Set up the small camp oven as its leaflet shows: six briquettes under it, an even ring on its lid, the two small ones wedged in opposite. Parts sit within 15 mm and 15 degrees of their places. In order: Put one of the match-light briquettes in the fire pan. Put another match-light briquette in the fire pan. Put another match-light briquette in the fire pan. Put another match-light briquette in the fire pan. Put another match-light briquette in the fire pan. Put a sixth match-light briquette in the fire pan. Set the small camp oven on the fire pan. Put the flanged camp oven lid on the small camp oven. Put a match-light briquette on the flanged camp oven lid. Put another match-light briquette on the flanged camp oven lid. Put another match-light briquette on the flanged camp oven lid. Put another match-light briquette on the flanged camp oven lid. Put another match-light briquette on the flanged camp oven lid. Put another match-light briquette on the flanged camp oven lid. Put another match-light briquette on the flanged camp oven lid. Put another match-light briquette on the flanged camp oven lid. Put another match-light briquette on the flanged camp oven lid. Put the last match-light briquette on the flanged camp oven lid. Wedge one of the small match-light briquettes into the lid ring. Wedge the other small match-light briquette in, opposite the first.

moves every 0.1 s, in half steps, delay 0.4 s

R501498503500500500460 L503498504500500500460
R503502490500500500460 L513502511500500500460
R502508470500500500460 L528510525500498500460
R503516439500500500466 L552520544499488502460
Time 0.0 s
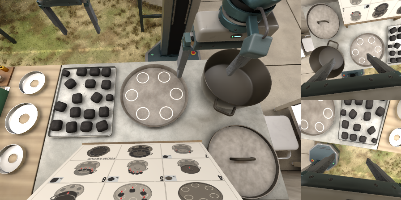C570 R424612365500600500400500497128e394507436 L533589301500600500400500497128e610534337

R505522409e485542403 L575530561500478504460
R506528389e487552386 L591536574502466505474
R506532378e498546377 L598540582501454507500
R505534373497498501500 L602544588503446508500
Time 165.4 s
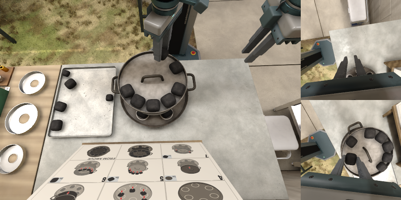C570 R507608333499600499448498414043e424540351 L577603325500600500502500400027e657550347

hold
hold
hold
R501498503
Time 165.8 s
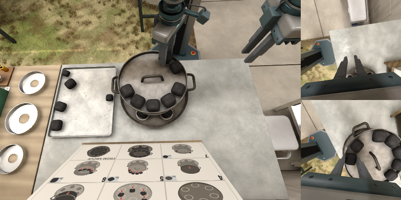C570 R510618335500600500449499414043e426546348 L577603325500600500502500400027e657550347

hold
hold
L501498503
R499498502500500500512
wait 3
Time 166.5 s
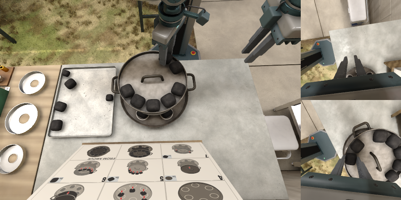C570 R510618335500600500449500414043e426546348 L577603325500600500502500400027e657550347

R502490501
R502470501
R486450497
R449438486500498500500
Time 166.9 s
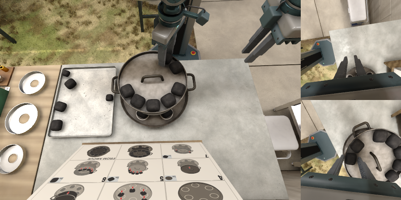C570 R510618335500600500449500414055e426546348 L577603325500600500502500400027e657550347

R407444472
R372462461500496500500
R352480456500494500500e404516582
R342492453500492500500e409522585
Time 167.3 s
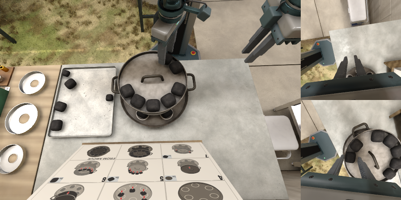C570 R509613334500600500449500414055e426544349 L577603325500600500502500400027e657550347

R339496452500492500500e416524585
R339498452499492502500e427524580
R339502452499490502500
R341508453499490502500
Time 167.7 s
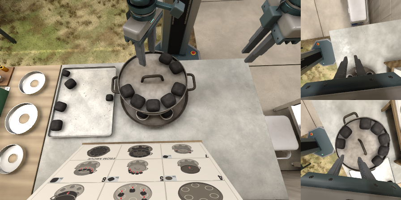C570 R489607328501600500452500413055e413544359 L577603325500600500502500400027e657550347

R341518451499490502500
R343534452499490502500
R348548452498490504500e473524540
R351560453498492504500
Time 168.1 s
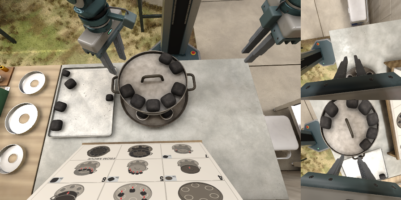C570 R463607320501600500456501410055e399548373 L577603325500600500502500400027e657550347

R355564455498492504500
R355568455498492504500
R355570455499490502500
R355572455499490502500
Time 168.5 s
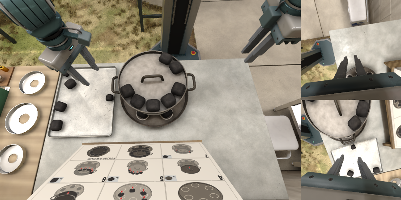C570 R438613312501600501461501408055e393553383 L577603325500600500502500400027e657551347

R359574455496492503500e507524481
R369584458496494503500e513526473
R392588465
R427584477498496504500
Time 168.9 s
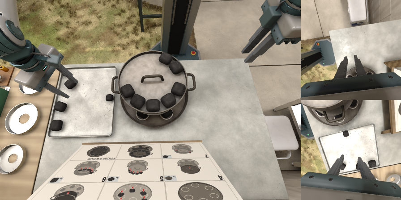C570 R414624305501600501466502406055e390557386 L577603325500600500502500400027e657551347

R460568487
R483542494
hold
hold
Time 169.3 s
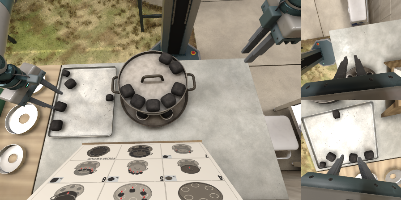C570 R394638298501600501469501405055e392561384 L577603325500600500502500400027e658550347

hold
hold
hold
hold
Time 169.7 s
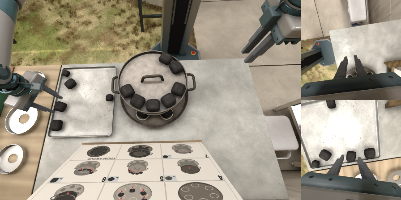C570 R390645297500600501470501405055e393565382 L577603325500600500502500400027e658550347

R503496499
hold
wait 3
R503516504
R503534504
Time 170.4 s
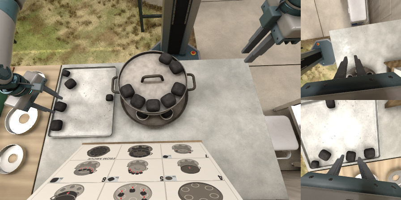C570 R390645297500600500470500405055e393565381 L577603325500600500502500400027e658550347

R503544504
R501540503
R501524503
hold
hold
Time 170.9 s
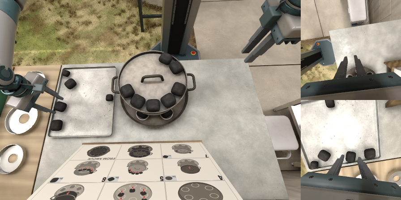C570 R390647297500600500470500405055e393566381 L577603325500600500502500400027e658550347

hold
hold
hold
R504498502500500500486
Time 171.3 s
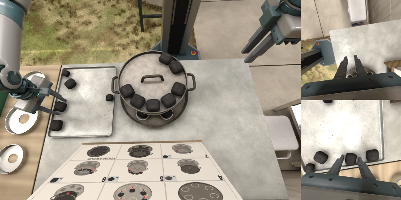C570 R390653297500600500470500405055e394568381 L577603325500600500502500400027e658550347

hold
hold
R501498503500500500497
hold
hold
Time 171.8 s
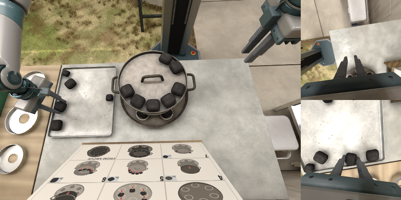C570 R390653297500600500470500405043e394568381 L577603325500600500502500400027e658550347

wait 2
R501472503
R505444503
R529408510497498501500e488462514
R557386524498496499500
R591382538500492500500
R617392551500490500500
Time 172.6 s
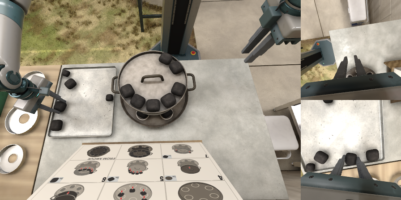C570 R390652297500600501470501405043e394568381 L577603325500600500502500400027e658550347

R635404556502488501500
R643410559503486499500e496468512
R647410559503484499500
R646412561503484499500
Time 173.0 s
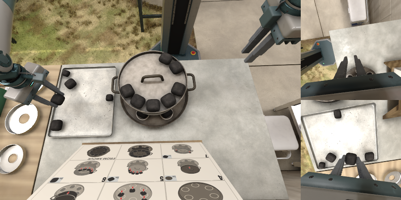C570 R399635300500600499472499404043e391562385 L577603325500600500502500400027e658550347

R648412562501484498500
R650416563501484498500
R653426564501484498500
R657440566503484499500e535462448
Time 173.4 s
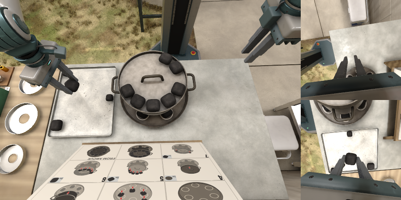C570 R422621309499600499480499402043e389557388 L577603325500600500502500400027e657551347

R661460566503484499500e542464438
R665476568503484499500e551466429
R669490570503484499500e559472420
R669498570503484499500e570476412
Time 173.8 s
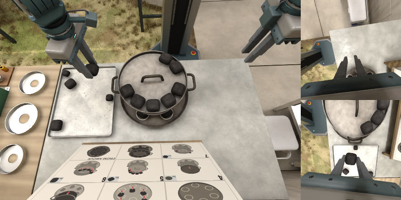C570 R445608318499600499488499401043e392552385 L577603325500600500502500400027e657551347

R665510568501488498500e581478408
R655524565502490496500e587486409
R616548550
R573568534
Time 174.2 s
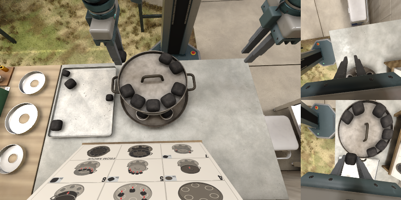C570 R471604328499600499497499400043e399546375 L577603325500600500502500400027e657550347

R534570517
R513558509
R506534505
R503516504
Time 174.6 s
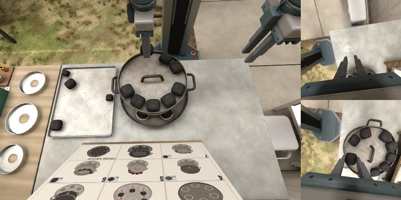C570 R493609337499600499502499400043e411543361 L577603325500600500502500400027e657550347

hold
hold
hold
R502500501500500500512
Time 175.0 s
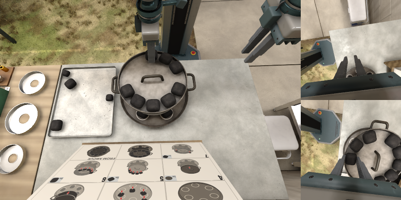C570 R496618338500600500502500400043e413549358 L577603325500600500502500400027e657550347

hold
hold
hold
R501496503
R501476503
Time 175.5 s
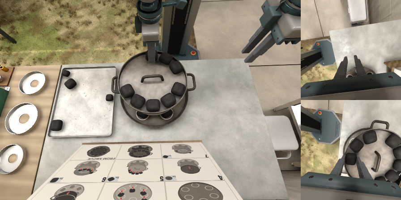C570 R496618338500600500502500400055e413549358 L577603325500600500502500400027e657550347

R495452502
R457438497500496500500
R413436491500490500500e439484566
R371454486500482500500e416498593
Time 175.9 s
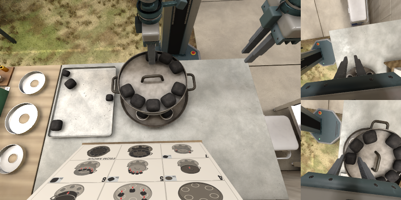C570 R496618338500600500502500400055e413549358 L577603325500600500502500400027e657550347

R345474484500474500500
R334492483499466502500
R333504482499462502500
R334520483499458502500
